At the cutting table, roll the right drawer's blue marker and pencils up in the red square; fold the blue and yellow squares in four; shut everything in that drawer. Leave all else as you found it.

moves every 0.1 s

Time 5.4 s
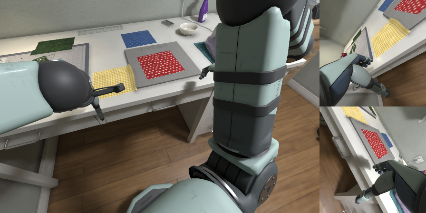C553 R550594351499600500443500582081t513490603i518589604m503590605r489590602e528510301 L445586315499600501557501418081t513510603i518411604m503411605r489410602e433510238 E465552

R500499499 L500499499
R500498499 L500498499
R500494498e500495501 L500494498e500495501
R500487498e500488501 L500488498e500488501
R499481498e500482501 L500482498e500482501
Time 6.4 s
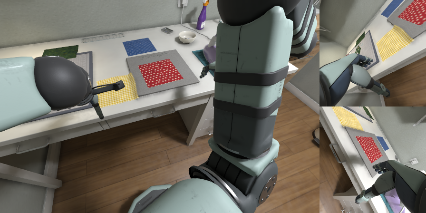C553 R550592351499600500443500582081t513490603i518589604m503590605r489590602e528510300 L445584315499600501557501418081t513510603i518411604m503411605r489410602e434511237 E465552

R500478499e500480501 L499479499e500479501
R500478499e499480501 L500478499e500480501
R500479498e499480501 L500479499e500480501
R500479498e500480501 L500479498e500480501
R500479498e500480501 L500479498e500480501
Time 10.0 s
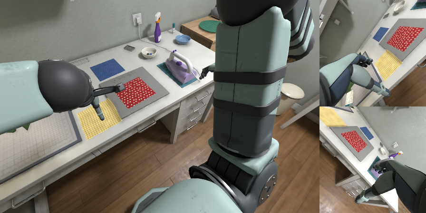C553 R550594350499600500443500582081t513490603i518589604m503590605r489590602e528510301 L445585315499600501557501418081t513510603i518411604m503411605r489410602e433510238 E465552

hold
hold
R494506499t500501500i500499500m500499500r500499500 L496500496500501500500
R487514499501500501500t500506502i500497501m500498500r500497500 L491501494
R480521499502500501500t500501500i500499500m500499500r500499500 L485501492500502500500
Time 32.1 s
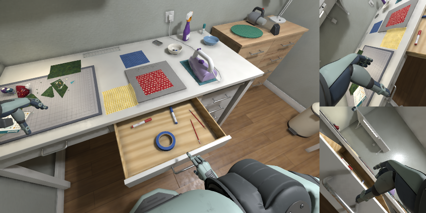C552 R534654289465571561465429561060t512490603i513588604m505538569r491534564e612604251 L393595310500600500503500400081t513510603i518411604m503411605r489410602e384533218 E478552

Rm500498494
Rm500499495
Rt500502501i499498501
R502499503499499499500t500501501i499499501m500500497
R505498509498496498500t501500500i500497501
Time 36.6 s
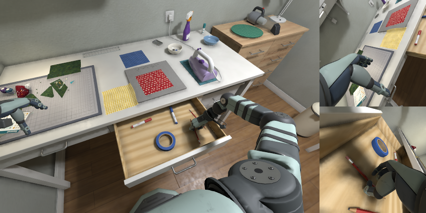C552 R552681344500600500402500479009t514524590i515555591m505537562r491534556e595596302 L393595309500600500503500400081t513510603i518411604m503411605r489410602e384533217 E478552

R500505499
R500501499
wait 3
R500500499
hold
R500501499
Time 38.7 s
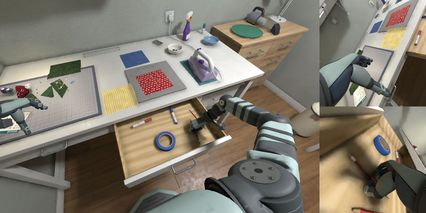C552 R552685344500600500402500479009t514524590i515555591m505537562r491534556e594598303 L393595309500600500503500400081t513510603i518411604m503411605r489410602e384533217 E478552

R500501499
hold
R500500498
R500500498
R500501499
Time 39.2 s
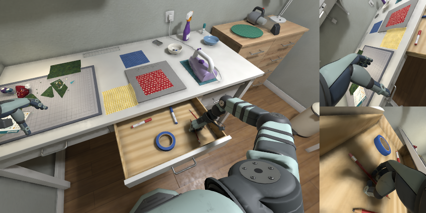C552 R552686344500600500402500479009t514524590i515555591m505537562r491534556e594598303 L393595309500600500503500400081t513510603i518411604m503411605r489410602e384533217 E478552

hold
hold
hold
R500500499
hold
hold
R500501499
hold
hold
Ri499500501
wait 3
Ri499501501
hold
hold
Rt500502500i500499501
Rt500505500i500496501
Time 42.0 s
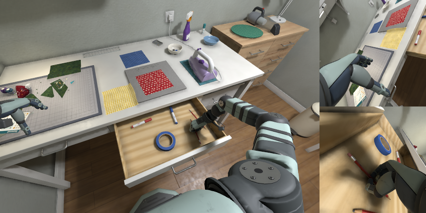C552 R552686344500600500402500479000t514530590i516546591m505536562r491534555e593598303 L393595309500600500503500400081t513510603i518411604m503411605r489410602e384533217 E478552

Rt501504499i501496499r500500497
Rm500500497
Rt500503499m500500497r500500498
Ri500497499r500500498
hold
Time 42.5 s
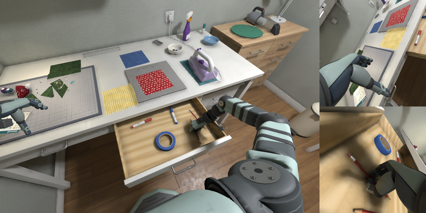C552 R552686344500600500402500479000t515530590i516546591m505537557r491534551e593598303 L393595309500600500503500400081t513510603i518411604m503411605r489410602e384533217 E478552

Rm500500497r500500498
R500497499
R500494499
R500491499t501504498i501496498m500501499r500501498
R500490499
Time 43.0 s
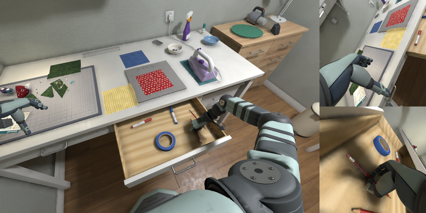C552 R552685343500600500402500479000t514530590i516546591m505537554r491534550e594597303 L393595309500600500503500400081t513510603i518411604m503411605r489410602e384533217 E478552

R500488499
R500487499
R500485500
R499485499
R500490499
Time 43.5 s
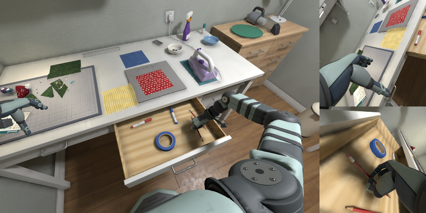C552 R552678344500600500402500479000t515531590i516546591m505538554r491535548e597594302 L393595309500600500503500400081t513510603i518411604m503411605r489410602e384533217 E478552

hold
hold
R499500499
hold
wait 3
R499491499500501500500
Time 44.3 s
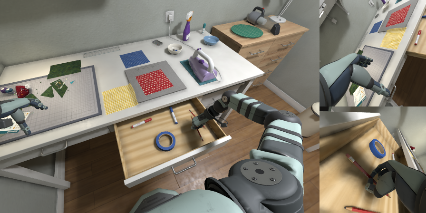C552 R552677344500600500402500480000t515531590i516546591m505538554r491535548e597593302 L393595309500600500503500400081t513510603i518411604m503411605r489410602e384533217 E478552

R499481499500502500500
R498471500500504500500
R497466500500505500500
R496463502500506500500
R495463504500506500500
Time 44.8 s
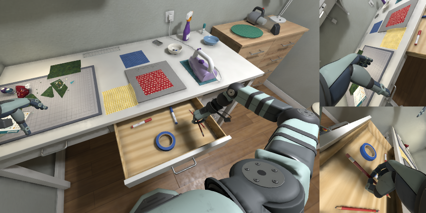C552 R550661345500600500401500488000t515531590i516546591m505538554r491535548e602586299 L393595309500600500503500400081t513510603i518411604m503411605r489410602e384533217 E478552

R493467505500507500500
R491473506500508501500
R489476509500511501500
R485479513500513501500
R481481517501514502500
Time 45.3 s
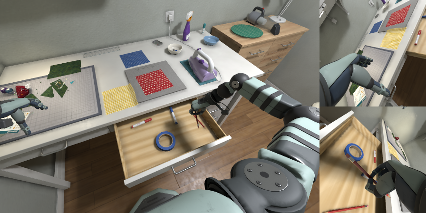C552 R544647350499600500400499507000t515531590i516546591m505538554r491535548e603582298 L393595309500600500503500400081t513510603i518411604m503411605r489410602e384533217 E478552

R477483521501514502500
R474484524500514501500
R473486526500514501500
R473489527501514502500e481509519
R473491527501514502500e479511518
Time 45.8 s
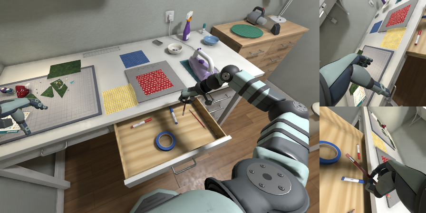C552 R532641363496600501405496530000t515531590i516546591m505538554r491535548e597584305 L393595309500600500503500400081t513510603i518411604m503411605r489410602e384533217 E478552

R474494525501514501500
R475496525501514501500
R476498524501514501500
R477499524502514502500
R477499524502514502500
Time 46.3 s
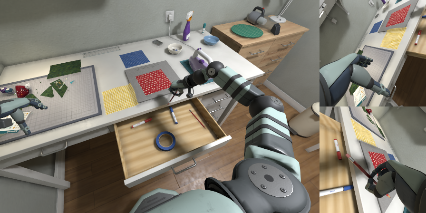C552 R517639378494600504417493556000t515531590i516546591m505538554r491535548e586588313 L393595309500600500503500400081t513510603i518411604m503411605r489410602e384533217 E478552

R476500524502514501500
R476499524502514501500e472508513
R477499524502514502500
R478500524502514502500
R479499525503514501500
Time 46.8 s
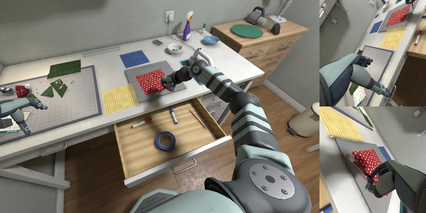C552 R505639392493599508435489575000t515531590i516546591m505538554r491535548e572590319 L393595309500600500503500400081t513510603i518411604m503411605r489410602e384533217 E478552

R480499525502513501500
R481500525502513502500
R483504525502513502500
R485510525501511502500
R487515524501510502500
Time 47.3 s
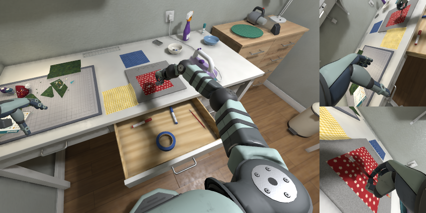C552 R496641405492599512452486587000t515531590i516546591m505538554r491535548e555590324 L393595309500600500503500400081t513510603i518411604m503411605r489410602e384533217 E478552

R490519521501508501500t501503499r500501500
R492518517500507501500
R495513512500505501500
R498508505501503501500
hold
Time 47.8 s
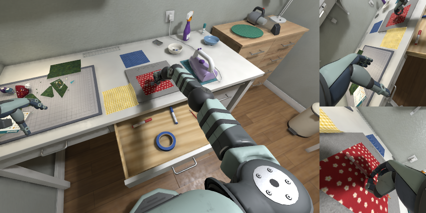C552 R492649414491599513462485591000t515530590i516545591m505538554r491536548e535589324 L393595309500600500503500400081t513510603i518411604m503411605r489410602e385533217 E478552

hold
hold
hold
hold
R501500497
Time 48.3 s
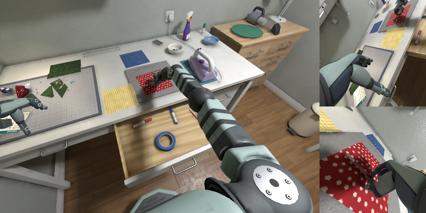C552 R492650414491599513463484591000t515530590i516545591m505538554r491536548e535589324 L393595309500600500503500400081t513510603i518411604m503411605r489410602e384533217 E478552

R501501497
R501503497
R501503497
R501503497
R502503497
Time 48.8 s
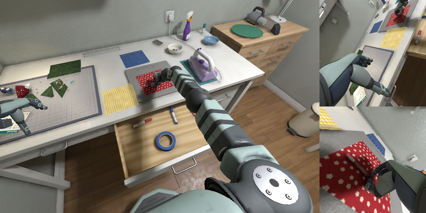C552 R492651414491599513463484591000t515530590i516545591m505538554r491536548e533589323 L393595309500600500503500400081t513510603i518411604m503411605r489410602e384533217 E478552

R502503497
R501503496
R501503497
R502499497e498499500
Re502500500
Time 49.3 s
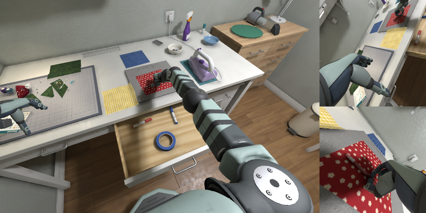C552 R492652415491599513462484591000t515530590i516545591m505538554r491536548e530589323 L393595309500600500503500400081t513510603i518411604m503411605r489410602e384533217 E478552

R502499498
hold
hold
hold
R502498497t500503499i500498499m500500501
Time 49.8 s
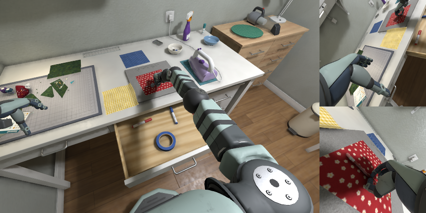C552 R492652415491599513462484591000t515530590i516545591m505538554r491536548e531589323 L393595309500600500503500400081t513510603i518411604m503411605r489410602e384533217 E478552

Rt499500500i500502500m500499504r500499503
R502498496t500496500i499507500m500499506r500498506
R501498496t500495500i499508500m500499507
Rt500495500i498507500m500500505r500499505
R501498497i499503500
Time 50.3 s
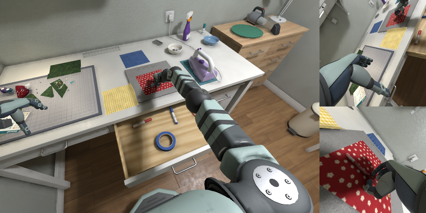C552 R492652414491599513463484591007t515526590i515554591m505536562r491534555e533590323 L393595309500600500503500400081t513510603i518411604m503411605r489410602e384533217 E478552

hold
hold
hold
hold
R502490497
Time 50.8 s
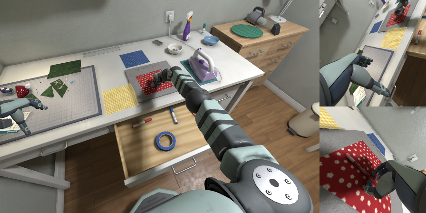C552 R492652414491599513462484591008t515525590i515554591m505536562r491534556e533590323 L393595309500600500503500400081t513510603i518411604m503411605r489410602e384533217 E478552

R502482496t500499500i500501500
R503479495500498500500
R503482493499496499500
R506485491499492499500
R509489487499488498500
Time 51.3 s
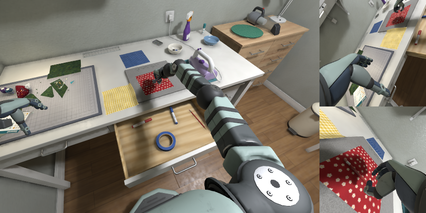C552 R494643412492599512455486588009t515524590i515555591m505537562r491534556e543587325 L393595309500600500503500400081t513510603i518411604m503411605r489410602e384533217 E478552

R513491485499487498500
R515491482498487498500
R518492480498486498500
R519494478498486499500
R521495478498487499500
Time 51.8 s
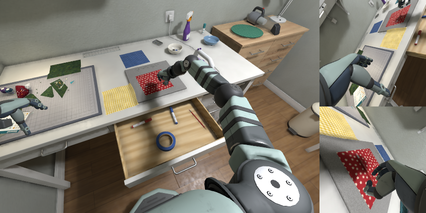C552 R501640403493599508435490576009t515524590i515555591m505537562r491534556e558585324 L393595309500600500503500400081t513510603i518411604m503411605r489410602e384533217 E478552

R522496478498487498500
R522496478499487498500
R521497479499487498500
R520498480498487498500
R519498482498486499500
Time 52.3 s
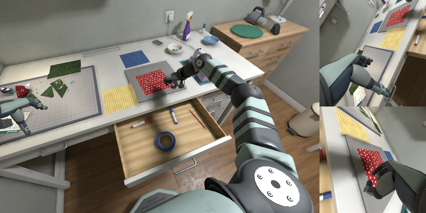C552 R513638391496600503417494556009t515524590i515555591m505537562r491534556e571583321 L393595309500600500503500400081t513510603i518411604m503411605r489410602e384533217 E478552

R520499484499486499500
R521500484500487499500
R522500484500487499500
R522500484500487499500
R522500485500487499500
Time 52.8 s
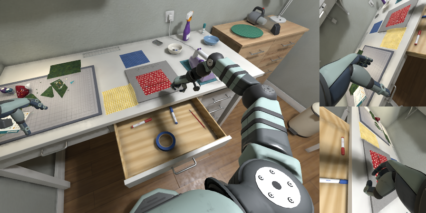C552 R525639383497600502406496534009t515524590i515555591m505537562r491534556e578580318 L393595309500600500503500400081t513510603i518411604m503411605r489410602e384533217 E478552

R523502484499486499500e503499498
R524502485499486500500
R524503485500487500500
R523503486500487499500
R522503486500486499500
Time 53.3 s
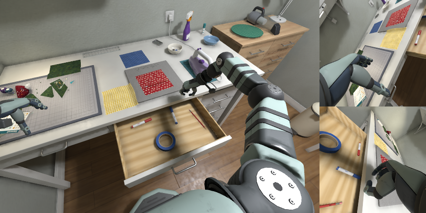C552 R537640376498600501400498509009t515524590i515555591m505537562r491534556e582579317 L393594309500600500503500400081t513510603i518411604m503411605r489410602e384533217 E478552

R521503487500487499500e497489503
R521504488500487499500e496487502
R520505489500487499500e492489505
R518505489500486498500e488491507
R516505490500486498500e485491507
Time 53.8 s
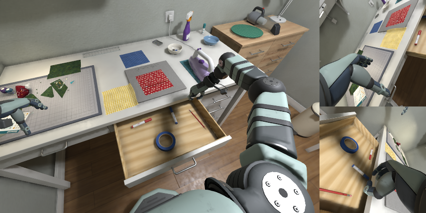C552 R548643371500600501401500484009t515524590i515555591m505537562r491534556e580573318 L393595309500600500503500400081t513510603i518411604m503411605r489410602e384533217 E478552

R514507490500487499500e487494507
R513514491500487499500e488497506
R513523491500488498500e490502505
R512533491501488498500e491510505
R510539493501488498500e488516505
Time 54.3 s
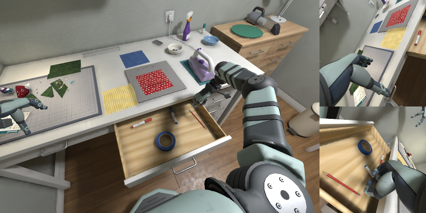C552 R555656367502600501408502462009t515524590i515555591m505537562r491534556e575573320 L393595309500600500503500400081t513510603i518411604m503411605r489410602e384533217 E478552

R509541495501488498500e485521505
R506539496501490498500e484525504
R504535498501494499500e487527501
R503530499e491526499
R502524499e493523498
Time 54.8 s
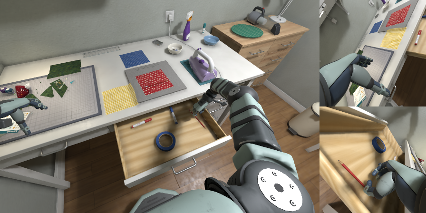C552 R558675366503600501413504451009t515524590i515555591m505537562r491534556e569585322 L393595309500600500503500400081t513510603i518411604m503411605r489410602e384533217 E478552

R501517499e494519498
R500509499e496511499
R500502499e498504500
Re498502500
R500499499500500500500
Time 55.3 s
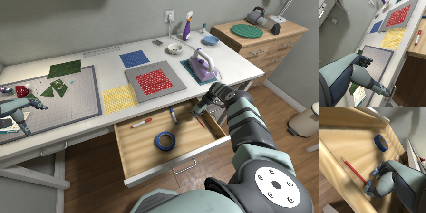C552 R558678366503600502413504451009t515524590i515555591m505537562r491534556e568590321 L393595309500600500503500400081t513510603i518411604m503411605r489410602e384533217 E478552

hold
hold
hold
R500498498
R500501499
R500505500
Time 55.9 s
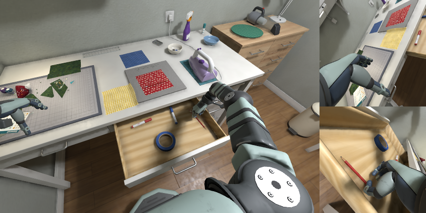C552 R558679366503600502413504451009t515524590i515555591m505537562r491534556e567591321 L393595309500600500503500400081t513510603i518411604m503411605r489410602e384533217 E478552

R500509500e494517497
R501509499500500501500e494520496
R501509499e493524494
R500510499500500501500e492527490
R500507497e494522492
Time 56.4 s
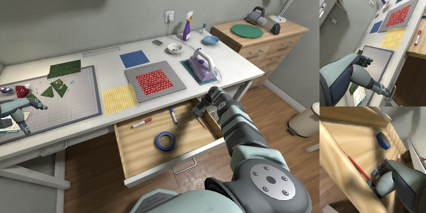C552 R558684367502600501413502451009t515524590i515555591m505537562r491534556e564601318 L393595309500600500503500400081t513510603i518411604m503411605r489410602e384533217 E478552

Re497512495
hold
hold
hold
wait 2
R500499498
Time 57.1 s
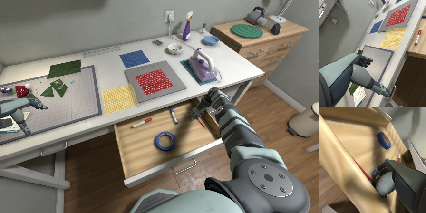C552 R558685367502600501413502451009t515524590i515555591m505537562r491534556e563604317 L393595309500600500503500400081t513510603i518411604m503411605r489410602e384533217 E478552

R500500497
hold
R500499497
hold
hold
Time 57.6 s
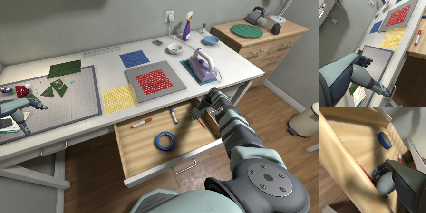C552 R558686366502600501413502451009t515524590i515555591m505537562r491534556e563605317 L393595309500600500503500400081t513510603i518411604m503411605r489410602e384533217 E478552

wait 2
R499499498
R499500497
hold
R500500497
hold
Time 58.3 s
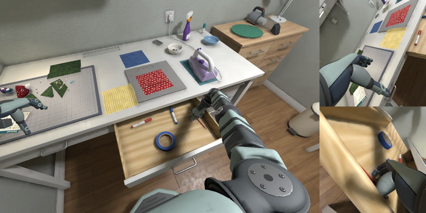C552 R558686366502600501413502451009t515524590i515555591m505537562r491534556e563605317 L393595309500600500503500400081t513510603i518411604m503411605r489410602e384533217 E478552

hold
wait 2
R500499497
hold
hold
Re489515495
